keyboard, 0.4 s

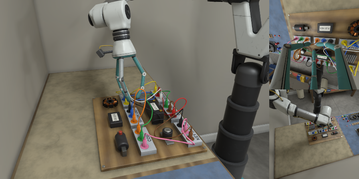R -14 351 652, 14 96 -25, 30 20 93, 28, tips 0 -22 199, 15 9 199, -19 11 199. Base. Camera 474, 0 44 90, 100 0 0

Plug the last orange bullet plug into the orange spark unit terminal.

> a5 r40 w3
